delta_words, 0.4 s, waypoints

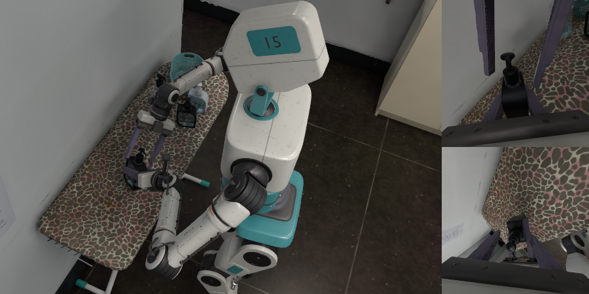R -161 1357 1009, -36 77 -53, 87 48 11, 82. L -188 1422 999, -61 52 59, 79 37 49, 45. Base. Camera 2207, 8 78 62, 100 -10 0

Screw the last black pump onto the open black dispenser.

R up 3 tipaway 19 ccw 24 tipleft 7 L right 0 close 10 B500500500
